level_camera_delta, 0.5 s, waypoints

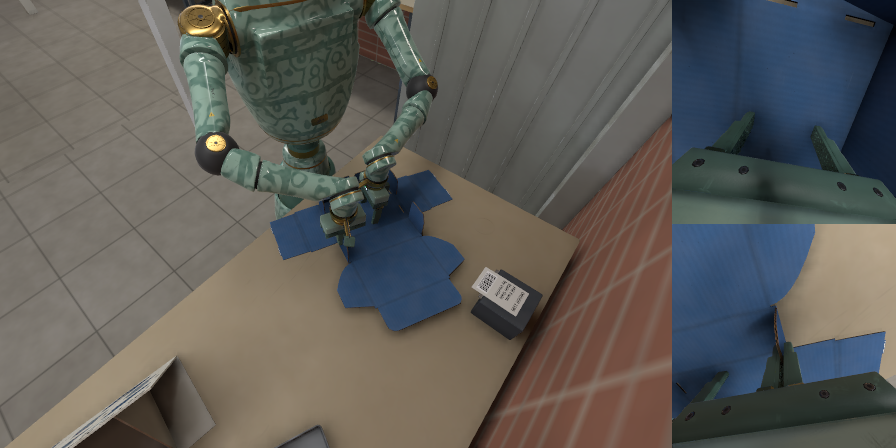R 1 780 505, -3 100 4, -93 -1 -38, 2. L 89 821 643, -7 100 -3, -35 0 94, 79. Base. Camera 836, -2 81 58, 100 2 0

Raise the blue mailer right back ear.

R490493524453500480498 L498501501500499501500 B500500500
